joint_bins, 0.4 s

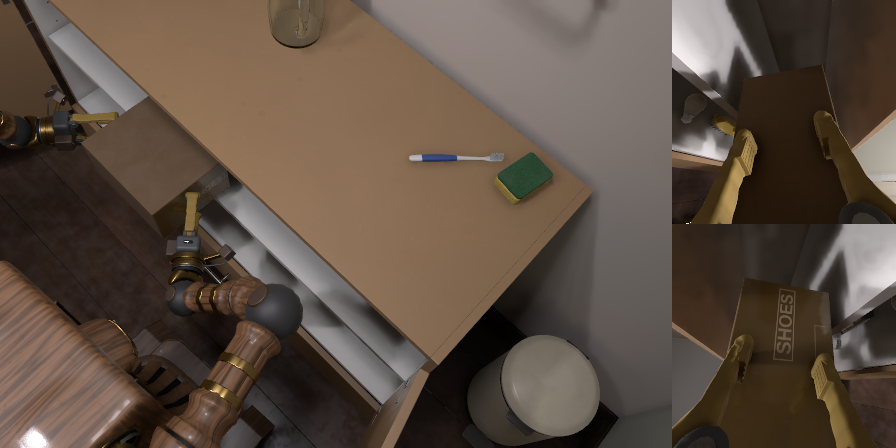R joints 89 -7 43 100 -23 73 -129, 456 157 664, 74 66 -9, -13 1 -99, 66. L joints 109 53 -8 84 -98 79 -68, 477 432 666, 75 -66 -10, 13 -1 99, 65. Torso joints 163. Camera 163 -381 1846, 36 22 -91, 64 -76 7

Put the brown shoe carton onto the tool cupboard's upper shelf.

114 109 130 58 136 90 135 168 105 117 155 100 174 101 130 162 126
